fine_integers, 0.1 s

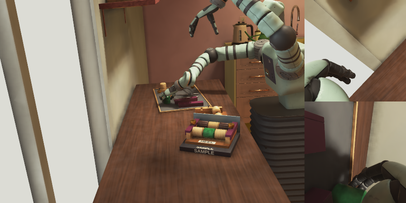R 659 -157 33, 27 -65 -71, 93 38 0, 39, tips 13 12 105, 20 64 106, 5 64 105. L 472 338 464, 0 0 -100, -100 0 0, 81, tips 13 10 103, 18 -89 104, 3 -90 105. Base. Camera 598 1672 625, 8 -95 -31, -100 -5 -8
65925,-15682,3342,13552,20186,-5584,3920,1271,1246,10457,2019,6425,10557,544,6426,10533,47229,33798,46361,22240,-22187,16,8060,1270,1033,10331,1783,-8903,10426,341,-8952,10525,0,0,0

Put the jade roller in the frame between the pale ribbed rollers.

65923,-15688,3332,13552,20192,-5580,2240,1360,2732,10208,1920,5724,10452,544,5869,10396,47259,33798,46343,22242,-22188,10,8060,1270,1033,10331,1782,-8903,10426,341,-8952,10525,-8,-5,1
